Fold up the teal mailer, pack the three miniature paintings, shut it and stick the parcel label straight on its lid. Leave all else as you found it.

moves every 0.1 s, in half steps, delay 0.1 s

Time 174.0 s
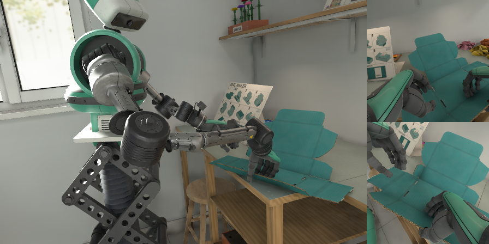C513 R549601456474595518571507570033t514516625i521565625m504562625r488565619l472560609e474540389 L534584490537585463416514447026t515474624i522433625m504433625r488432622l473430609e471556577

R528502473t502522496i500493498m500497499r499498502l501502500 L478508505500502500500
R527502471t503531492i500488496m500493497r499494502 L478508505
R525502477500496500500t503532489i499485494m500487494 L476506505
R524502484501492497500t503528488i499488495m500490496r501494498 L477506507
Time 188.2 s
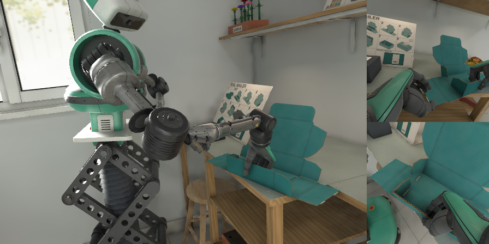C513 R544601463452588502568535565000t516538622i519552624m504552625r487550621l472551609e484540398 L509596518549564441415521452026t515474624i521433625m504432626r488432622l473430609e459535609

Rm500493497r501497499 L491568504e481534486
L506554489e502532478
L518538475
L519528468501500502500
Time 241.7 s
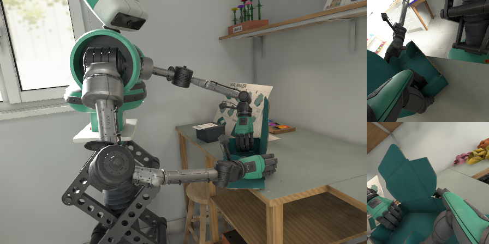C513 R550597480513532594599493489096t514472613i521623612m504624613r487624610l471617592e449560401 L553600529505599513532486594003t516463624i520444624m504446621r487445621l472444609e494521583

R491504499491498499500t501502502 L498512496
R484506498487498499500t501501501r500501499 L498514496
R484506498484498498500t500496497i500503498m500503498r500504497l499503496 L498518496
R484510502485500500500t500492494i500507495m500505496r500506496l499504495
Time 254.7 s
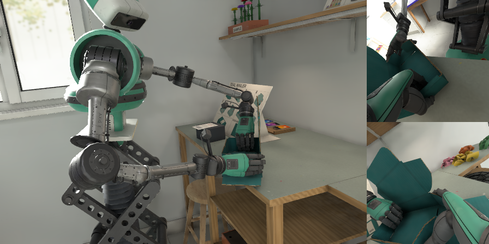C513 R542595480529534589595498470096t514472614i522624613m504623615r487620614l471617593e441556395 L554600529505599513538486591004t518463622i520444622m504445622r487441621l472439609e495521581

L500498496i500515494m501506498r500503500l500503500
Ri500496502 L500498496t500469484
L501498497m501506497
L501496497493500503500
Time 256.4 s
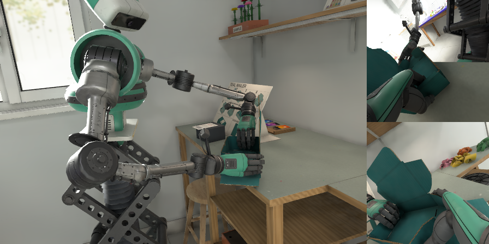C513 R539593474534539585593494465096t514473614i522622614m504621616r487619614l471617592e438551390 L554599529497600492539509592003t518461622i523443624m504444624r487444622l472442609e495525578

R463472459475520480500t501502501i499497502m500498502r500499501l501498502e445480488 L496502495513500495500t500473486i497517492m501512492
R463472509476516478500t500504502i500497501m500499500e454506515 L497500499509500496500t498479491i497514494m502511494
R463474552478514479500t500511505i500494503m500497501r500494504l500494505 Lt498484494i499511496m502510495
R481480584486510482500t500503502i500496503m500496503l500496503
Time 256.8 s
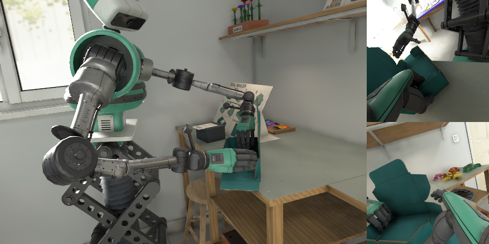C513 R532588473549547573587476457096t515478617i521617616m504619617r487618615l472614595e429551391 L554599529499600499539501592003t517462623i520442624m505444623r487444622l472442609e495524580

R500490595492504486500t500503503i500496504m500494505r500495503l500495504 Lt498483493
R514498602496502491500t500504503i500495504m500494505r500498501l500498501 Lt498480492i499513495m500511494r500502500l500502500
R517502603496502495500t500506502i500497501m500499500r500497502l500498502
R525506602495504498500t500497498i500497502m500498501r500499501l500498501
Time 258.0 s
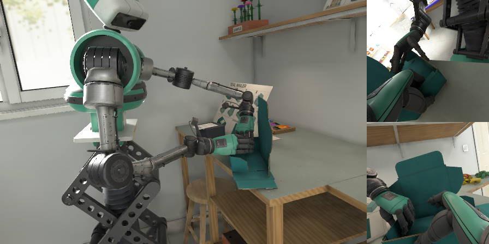C513 R544590505556548568583466456092t514491624i521596627m504599626r487598621l472597606e442569419 L553599529502600505538494592002t518463624i521443624m502449621r487446622l472444609e495521582

Rt501518503i500495501m500497500 L496506495522500491500t498468484i499519491
Rt502511502i500498499m500497500r500496500l500497501 L496506495522500491500
Rt502503501i500504498m500501500 L495508498520502492500t495467483i496518492m501508495
Rt502502501m500501500l500498501 L496508500513502495500
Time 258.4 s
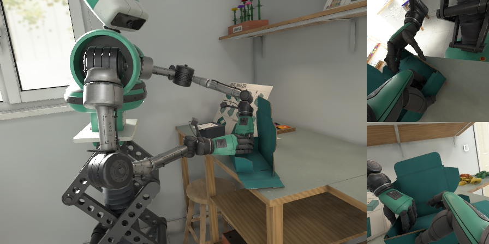C513 R544590505555549568583466457081t513496625i521589628m504595626r488595621l472595606e442569419 L553600528508598518537480591002t520464624i523444624m504450620r487446622l472444609e496519581

hold
Rt502504501i500500499m500499500r500498500l500499501
Ri500499500 Lm503509494
hold
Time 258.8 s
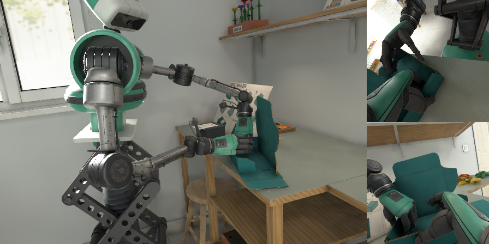C513 R544590505556548568583466456083t513496625i521593626m504596626r488592621l472594607e442569419 L553600529510597521537477590002t519464624i518444624m502450620r487446622l472444609e496518581

Rt502499499i500505500m500503500r500507500l500505498 L498504501503500501500
Lt495467483i502518492
Rt503499498i500504499
hold
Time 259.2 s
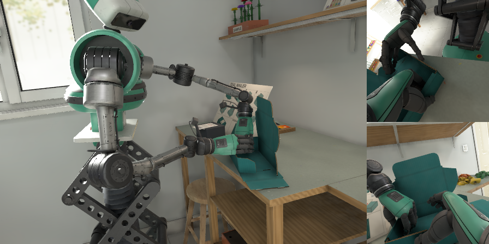C513 R544590505556548568583466456088t514495624i521597626m504598626r488598622l472598606e442569420 L553600529509597522537476590002t518463624i517444623m502450620r487446622l472444609e496518581

R496500502498502501500
R485496511493516499500 L500506500
R473492520485528495500t499500501 L500510500t494467483
R477492533488524496500 L498514501
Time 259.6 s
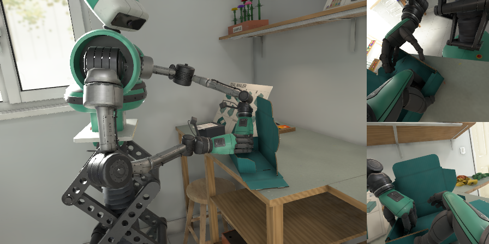C513 R542589506563550560578462450088t516495623i521598625m504598626r488599621l472598605e439570425 L553600529509597522537476590002t518464624i516444623m502450620r487446622l472444609e496518581

R493496540495512498500e504508546 L498516501
R510500530e524504522 L500518500504500500500
R517504515e530502505 L500520500
R518504506 L500522500507502501500t503463480i503515494m502503501
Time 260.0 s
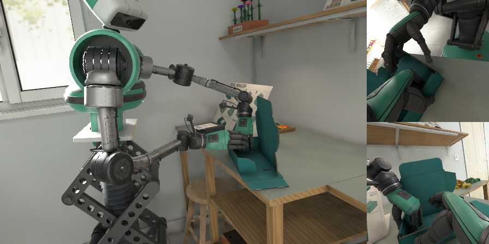C513 R542588512567551555575460447088t515495624i521598625m504598626r488599621l472598605e442571431 L553600528509597523537475590002t517464624i516445623m502450620r487446622l472444609e496518581

R519502505 L501524502507502501500
R520500507e519500503 L498526501509502501500
R519502505e523500499 L498528501
R517504504t502504501e519500499 L496528502505500502500
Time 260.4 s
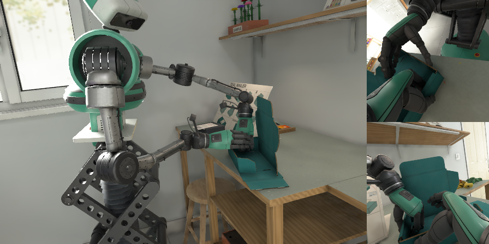C513 R545589513566551555575460447093t513490623i521598625m504598626r488599621l472598605e445571431 L553601528510596526537472589002t520463624i518444623m504448623r487446622l472444609e497518579

Rt502506502
Rt503508502
R507502501500502500500t503510502
Rt503511502 L496526502
R509500501t503511502
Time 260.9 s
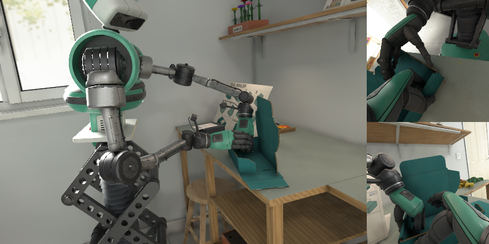C513 R545589513565551556576461448093t514491623i521598625m504598626r488599621l472598605e446571430 L553601528510596526537472589002t520463624i518444623m504448623r487446622l472444609e497518579

Rt503512503
Rt503512503
Rt503513503
Rt504513503
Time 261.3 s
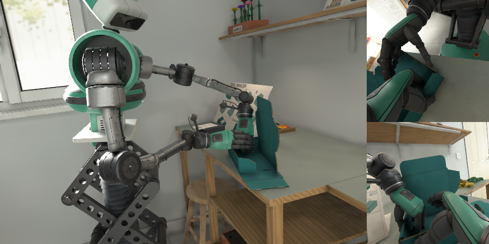C513 R545589513565551556576461448091t514492624i521598625m504598626r488599621l472598605e446571430 L553601529510596526537472589002t520463624i518444623m504448623r487446622l472444609e497518579

Rt504514502
hold
Rt504514502
hold
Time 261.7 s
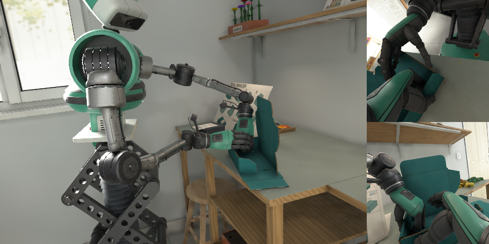C513 R545589513565551556576461448089t514494624i521598625m504598626r488599621l472598605e446571431 L553601529510596526537472589002t520463624i518444623m504448623r487446622l472444609e497518579

R503498497501504502500t504511503i500502500m500502500r500502500l500502499
R487494495503512507500 L496524502
R477484497505520513500t504508503i500504500m500504500r500504500l500503498e485502517 L496522502
R481470501507526517500t503504501m500504500r500504500l500503498e501502528
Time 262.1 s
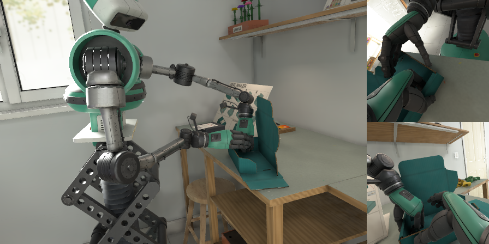C513 R542588512566553552574465442085t517501626i521602625m504601626r487601622l472600605e444571432 L553601529510596526537472589002t520463624i518444624m504448623r487446622l472444609e497518579

R495462509506528519500t500495499i500503499m500504499r500504500l499504498e516504543 L496520502
R511466515507530523500t498488497i500503499m500504499r500504500l499505497e520504563 L496518502
R525480518505528524500t497487497l499505497e528500573
R539496516507526521500t498490497i500504498m500503500r500502500e536494572 L496516502
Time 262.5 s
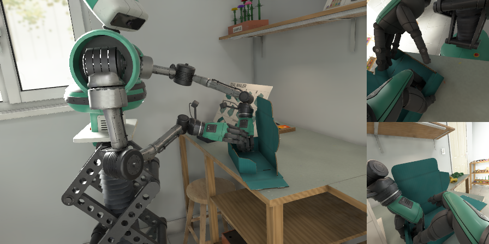C513 R542582514568560543566476429095t517494625i521603625m504605625r487606622l472602603e446572439 L553601529509596526537472589002t520463624i518444624m504448623r487446622l472444609e497518579

R542508513505522517500e544492555
R532516509503514512500m500501500e539492527
R519516503e528496504
R509516501
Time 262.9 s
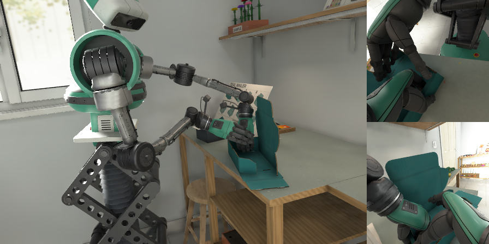C513 R549584516567566536558484420096t516486622i520602625m504608625r487608621l472603603e454571450 L553601529509596526537472589002t520463623i518443624m504448623r487446622l472444609e497518579

R504516500
R500516500 L496514502
R497516499
R496518500
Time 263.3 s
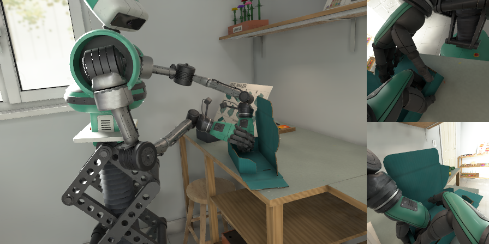C513 R549587516567565536558484420096t518486623i520602625m504608625r487608621l472603603e455571449 L553601529509596526537472589002t520463623i518443624m504448623r487446622l472444609e497518579

R496520500t497501500
R496522500t494500500
R496522500
R497520499t489500499
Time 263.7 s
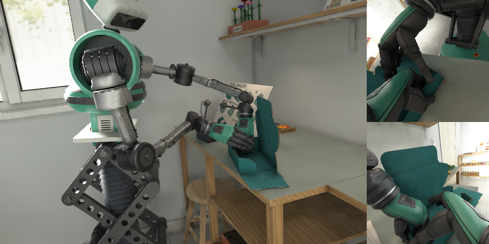C513 R548588516567565537558485420096t524488623i520602625m504608625r487608621l472603603e454571449 L553601529509596526537472589002t520463623i518443624m504448623r487446622l472444609e497518579

Rt486499499
R502514499t484499498
Rt482499498
Rt482498497
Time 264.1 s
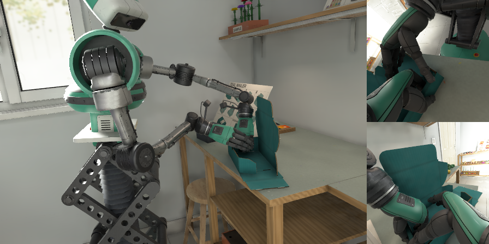C513 R548589516567565537558486420096t525488623i520602625m504608625r487608621l472603603e454571449 L553601529509596526537472589002t520463623i518443624m504448623r487446622l472444609e497518579

Rt479498497
Rt478497496
Rt477498496
Rt476498496
Rt475499495
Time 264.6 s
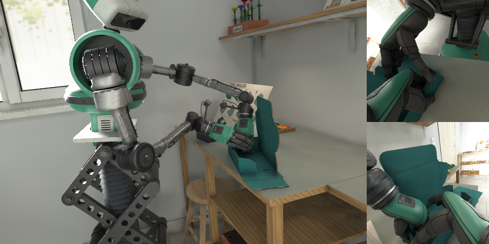C513 R548588516567564537558487420096t521487622i520602625m504608625r487608621l472604603e454571449 L553601529509596526537472589002t520463623i518443624m504448623r487446622l472444609e497518579

Rt477499496
R498514496t480499497i501503499m500499500r500499500l500501500
R500504496t482499497
R500494496t483500497m500498500r500498500
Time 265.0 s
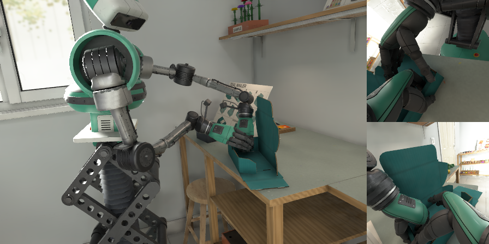C513 R548588516567565537558487419096t520487622i521603625m504607625r487607622l472604602e454571450 L553601529509596526537472589002t520463623i518443624m504448623r487446622l472444609e497518579

R498486494t485500497r500499500
R494480490t495503501i500501500m500501500r500499500l500499501
R489476485t500509504i500498501m500499501r500499500
R488478462508490492500t504514505i500495501m500497501
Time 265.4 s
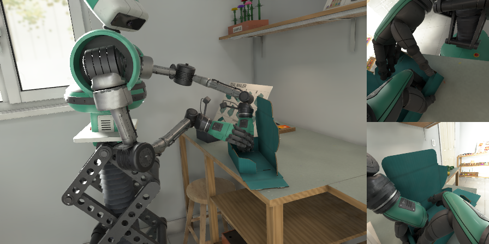C513 R547584514566566536558485420096t512489623i521603625m504606625r488605622l472604603e453571449 L553601529509596526537472589002t520463623i518443624m504448623r487446622l472444609e497518579

R483484423524474484500t503516504i499492502m500495501e466500365
R481490391531466470500t501499500i500503499m500499500r500498500l500498501 Lt501465481i502517493m501506497
R476492384527470454500t501497499i500507498r500497500
R477496393521474450500t501508501i500502500m500498500r500495500l500497502 L498512501500500500500
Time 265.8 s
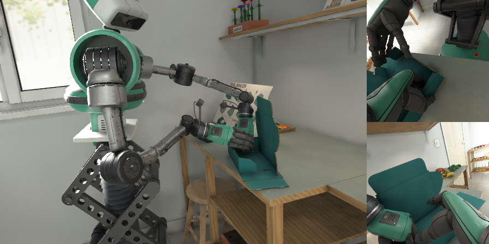C513 R544581497568545557569486429089t515496625i521598627m504603626r488603622l473600605e445568419 L553601529509596527537472589002t520463623i518443624m504448623r487446622l472444609e497518579

R478498401515472457500t500499499i500501499m500496500 L498508501496500500500
R486498404513462475500t500500499i500501499r500495500l500497501 L499504503494500500500
R491500404514448498500i500500498m500496499r500496500 L501500502494500500500
R492504408514446518500t500501499i500498499m500496499r500495500l500499500e529374371 L500498500494502500500
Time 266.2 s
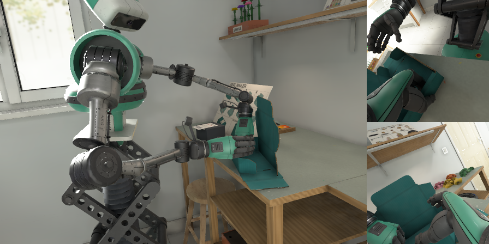C513 R540579478557526578582479447085t515499625i521598626m504599626r488597622l473596606e442552391 L553600529509597522537476590002t520462623i518443624m504447624r487446622l472444609e496518581

R491510415511454526500t500503500i500496500m500496500r500496500l500498501e530378399
R490516424498466522500t500504500i500494500m500494500r500495500l500495502 L500500500500504500500
R492518434482474509500t500504500i500494500r500496500 L499500503502504499500
R498516447471474503500t500504500i500495500m500495500r500495500l500495502 L499500503502504499500t499470484i502517493
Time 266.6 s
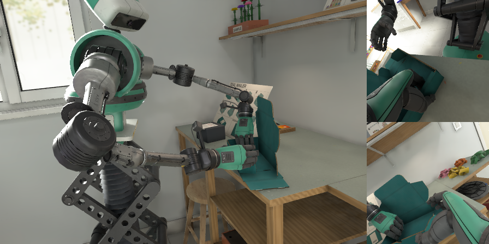C513 R538582464533531589594492468076t515502625i521592625m504593625r488592622l473593607e446535377 L553600528510598520539478589002t520461623i518442624m504447624r487446622l472444609e496519581

R507510460466468506500t500504500i500495500m500495500r500496500 L498500501502504499500t498477490i502513495m500505498
R514504466464466513500t500504500i500494500m500495500r500495500l500495501 Lt498476488i502514494m500505497
R517500473466478518500t500504500i500495500m500495500r500496500 L498500501500504500500t499472486i501517493m501506497
R514498481472490520500t500504500m500496500r500497500e495494498 Lt499468483i500519492m501506496
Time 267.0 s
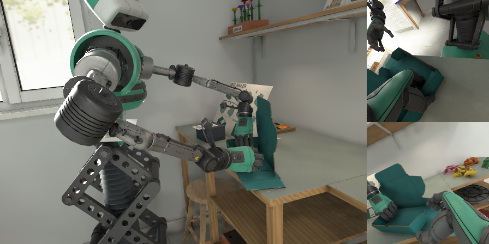C513 R539584455511554583599494492063t515507625i521584625m504586625r488586621l473586609e454517371 L553600529510597520541478588002t521461623i520442624m504447623r487446622l472444609e496519581

R509496490475496523500t500506500i500496500m500498500e478526505 Lt499467482m501507496
R510494487476502525500t500499500i500499500r500499500l500499500 L497500499502502499500
R518492480474516530500t500503500i500497500m500496500r500497500l500497500 L497500499502504499500t498472486i501516493m500506497
R519492479475524530500t500512499i500494500r500497500 Lt497478490i502513495m500505498
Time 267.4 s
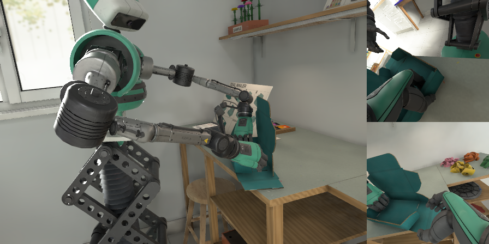C513 R541584452500568573599511490057t515510625i521582625m504583625r488583622l473585609e451523372 L553600529511597520543477588002t521461623i519442624m504447623r487446622l472444609e496519581

R515492485485520517500t500500499i500499500m500499500r500499500l500499500
Rt500499500m500499500r500499500l500499500 Lt497474487i501516494m500505497
Lt498470485i499518493m500506497
Lt499467482i499520491m500507496
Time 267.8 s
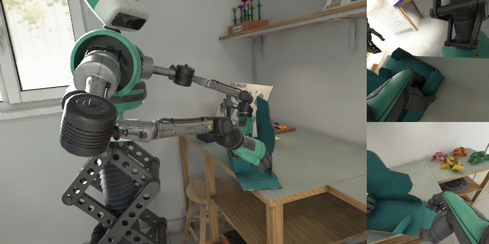C513 R543583450501573568596517480053t515513624i521580625m504581625r488582622l473583609e451526374 L553600529511597520543477588002t522461623i521441624m504447623r487446622l472444609e496519581

Lm501507496
hold
L498502501t498467482
hold
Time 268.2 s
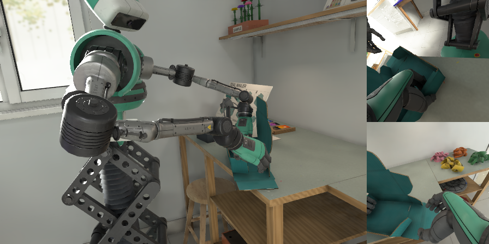C513 R543583450501573568597517480053t515513624i521581625m504581625r488581622l473582609e451526374 L553600529511597520543478588002t523462623i522442624m505448623r487446622l472444609e496519581

hold
L498500501501508502500
L500500500501516502500
L502500499503518501500
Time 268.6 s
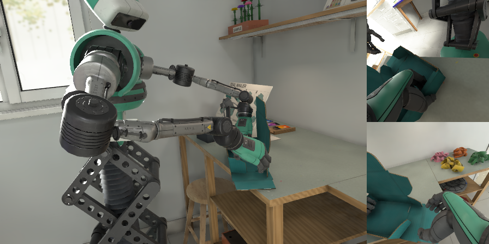C513 R543583450501573568597517480053t515513624i521581625m504581625r488581622l473582609e451526374 L553600529511598519547478586002t523462623i522442624m505448623r487446622l472444609e496519580

L502502499506514500500
R500500500 L502506499510508498500
L500506500514504496500e509488485
L500502500
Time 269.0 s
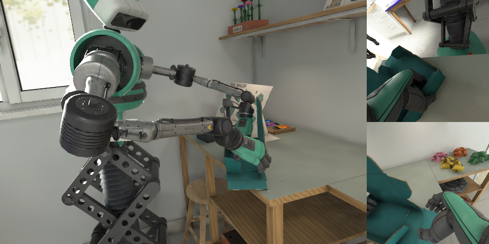C513 R543583450501573568597517480053t515513624i521581625m504581625r488581622l473582609e451526374 L553600528513597522552475582002t523462623i522442624m505448623r487446622l472444609e497519578

L500498500t496469484i497518492m500505498
L501498502504500500500t495476489i497514494m500503499
Lt496484494i499510497m500502500
Lt500495498i502504499m500502499
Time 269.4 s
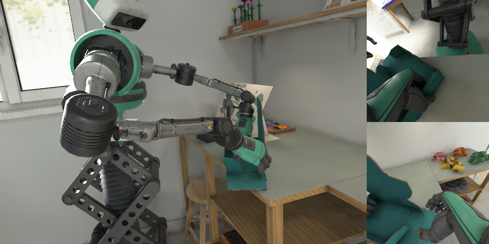C513 R543583450501573568597517480053t515513624i521581625m504581625r488581622l473582609e451526374 L553600529514596524552472580003t521462623i519442624m504446624r487446622l472444609e498517577

Lt502501500i503500500m500501499r500499500l500499500
Lt502501500i502499500m500499499r500498500l500498500
Lt501501500i501498500m500498500r500497500l500497500
Lt500501499i501497500m500497500r500497500l500497500
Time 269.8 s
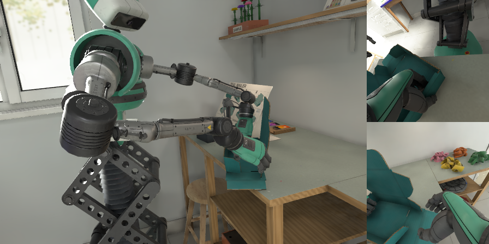C513 R543583450501573568597517480053t515513624i521581625m504581625r488581622l473582609e451526374 L553600529514596525552471580007t524465624i522440624m504446623r487444622l472442609e498517577

Lt499502499i501497500m500497500r500497500l500497500
Lt496506500i500494500m500493501r500492500l500492500
Lt493506501i499493501m500493502
Lt491505501i499494501m500494502
